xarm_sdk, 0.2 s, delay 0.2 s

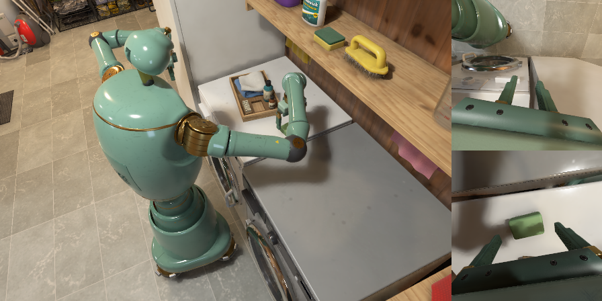R 525 -290 907, 0 1 -100, -95 31 0, 110. L 378 327 975, 0 0 -100, 56 83 0, 39. Base. Camera -267 -780 1831, 41 50 -77, 68 -72 -10
right.set_servo_cartesian([525.2, -289.6, 907.3, 179.9, 0.7, -108.2])
right.set_gripper_position(847)
left.set_servo_cartesian([378.0, 326.8, 974.9, 179.9, -0.3, 145.9])
left.set_gripper_position(300)
base.move(0.0, 0.0, 0.0)

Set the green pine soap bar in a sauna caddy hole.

right.set_servo_cartesian([523.9, -289.0, 888.9, 180.0, -0.1, -107.7])
right.set_gripper_position(685)
left.set_servo_cartesian([378.1, 326.8, 974.8, 179.9, -0.3, 145.9])
base.move(0.0, 0.1, 0.0)
